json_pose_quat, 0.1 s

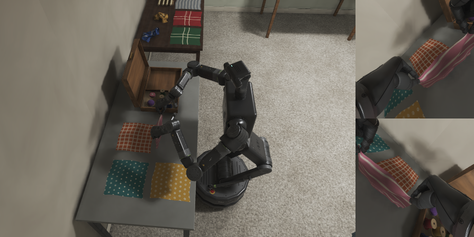R 514 -85 961, 9 2 -100, 98 20 9, 0, tips 15 38 125, 16 52 126, 6 45 63, -10 43 56, -22 42 51. L 513 120 960, 8 -2 -100, -97 21 -9, 0, tips 15 -40 125, 16 -54 126, 6 -45 63, -10 -43 56, -22 -42 51. Base. Camera 285 1045 2336, 6 -62 -78, -100 -7 -2
{"right": {"position": [0.514, -0.085, 0.961], "rotation": [0.025, 0.631, 0.775, 0.037], "gripper": 0.000, "thumb": [0.015, 0.038, 0.125], "index": [0.016, 0.052, 0.126], "middle": [0.006, 0.045, 0.063], "ring": [-0.010, 0.043, 0.056], "little": [-0.022, 0.042, 0.051]}, "left": {"position": [0.513, 0.120, 0.960], "rotation": [0.027, -0.628, 0.777, -0.033], "gripper": 0.000, "thumb": [0.015, -0.040, 0.125], "index": [0.016, -0.054, 0.126], "middle": [0.006, -0.045, 0.063], "ring": [-0.010, -0.043, 0.056], "little": [-0.022, -0.042, 0.051]}, "base": [0.000, 0.000, 0.000]}

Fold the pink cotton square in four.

{"right": {"position": [0.511, -0.085, 0.957], "rotation": [0.028, 0.627, 0.777, 0.039], "thumb": [0.018, 0.064, 0.115], "index": [0.021, 0.028, 0.115], "middle": [0.006, 0.044, 0.063]}, "left": {"position": [0.511, 0.120, 0.957], "rotation": [0.030, -0.628, 0.777, -0.036], "thumb": [0.017, -0.063, 0.116], "index": [0.021, -0.029, 0.115], "little": [-0.021, -0.041, 0.052]}}
